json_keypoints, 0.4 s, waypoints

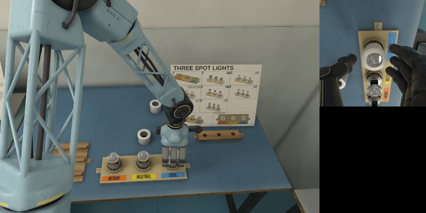R 474 -300 88, -2 0 -100, -100 8 2, 76, tips 0 -49 176, 30 45 178, 0 51 179, -30 44 178. Base. Camera -16 -194 873, 69 -7 -72, -8 -100 2
{"arm": {"points": [475.9, -300.2, 208.3, 521.6, -304.1, 87.4, 425.8, -296.6, 89.2], "thumb": [0.0, -48.5, 175.8], "index": [30.3, 44.6, 178.0], "middle": [0.0, 50.9, 178.6], "ring": [-30.3, 44.5, 178.0]}, "base": [0.0, 0.0, 0.000]}

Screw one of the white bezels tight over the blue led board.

{"arm": {"points": [472.9, -295.9, 208.4, 503.3, -263.0, 87.5, 439.3, -332.1, 89.3], "thumb": [0.0, -49.4, 175.7], "index": [30.3, 46.3, 177.9], "middle": [0.0, 47.6, 177.9], "ring": [-30.3, 46.4, 178.0]}, "base": [-0.1, 0.0, 0.000]}
